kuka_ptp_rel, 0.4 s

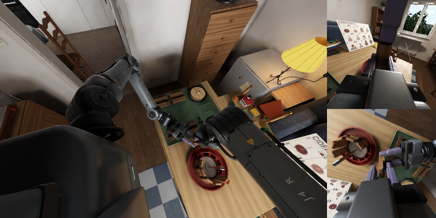R joints 112 -6 -109 98 -66 19 -17, 378 92 287, 0 0 -100, -52 85 0, 30. L joints 41 65 -106 119 36 17 44, 374 100 218, 52 -85 0, -85 -52 0, 33. Torso joints 773. Base. Camera 180 59 825, 14 42 -90, 95 -32 0

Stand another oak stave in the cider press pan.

R: GRIP(0.1)
L: GRIP(0.0)
